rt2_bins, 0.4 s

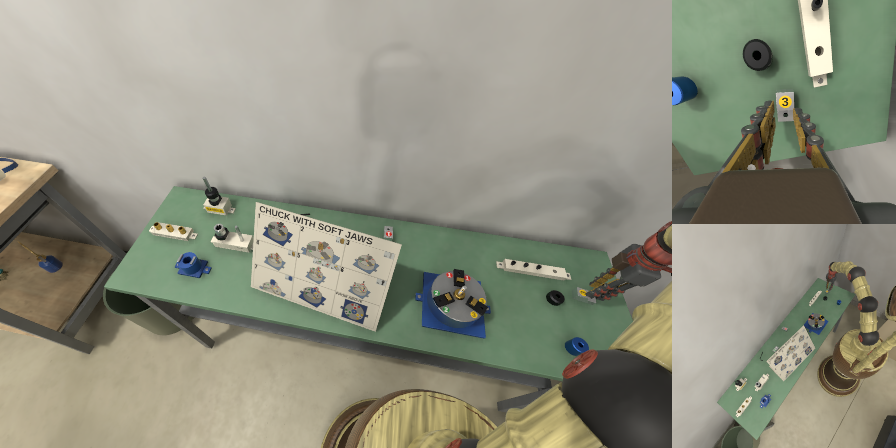R 582 -482 74, 1 0 -100, 99 -16 1, 27. Base. Camera 51 201 922, 57 13 -81, 21 -98 0

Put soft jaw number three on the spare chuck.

0 128 127 127 128 128 128 161 128 128 128
